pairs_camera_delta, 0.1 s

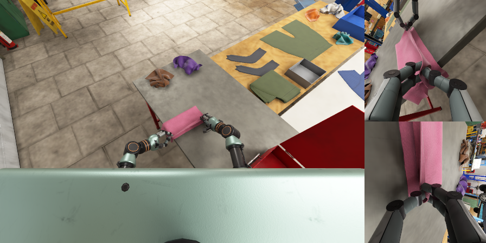R 132 -19 848, -43 -33 84, -32 -82 -48, 0, tips 0 -3 145, 12 1 145, -12 4 147. L -75 89 797, 70 -21 68, 4 96 26, 0, tips 0 2 142, 12 -7 146, -12 -6 144. Base. Head 0 63. Camera 1637, 0 -45 -89

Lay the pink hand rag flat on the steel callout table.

R: position x=+3 y=+3 z=+4 rotation rx=+0.4 ry=+0.2 rz=+0.1 thumb thumb_x=+0 thumb_y=+26 thumb_z=-16 index index_x=+0 index_y=-17 index_z=-9 middle middle_x=+0 middle_y=-22 middle_z=-13 | L: position x=+0 y=+5 z=+4 rotation rx=+1.9 ry=-0.2 rz=+1.8 thumb thumb_x=+0 thumb_y=-16 thumb_z=-10 index index_x=+0 index_y=+16 index_z=-9 middle middle_x=+0 middle_y=+15 middle_z=-7 | base forward=+0 left=+0 turn_left=+0.0 | head pan=-0.1 tilt=-0.1
